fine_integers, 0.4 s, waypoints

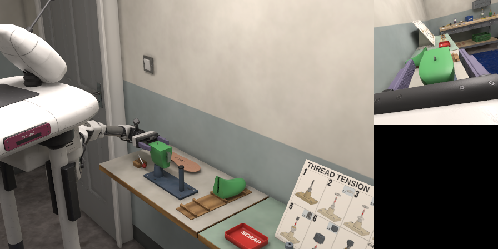R 796 56 162, -27 -96 5, -96 27 1, 88. Base. Camera -613 -1112 991, 75 54 -37, 58 -82 -1
79601,5586,16187,9835,-12812,10188,8794,0,0,0

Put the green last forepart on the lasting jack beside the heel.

80496,5070,19791,11638,-12852,9929,8794,8,-1,0
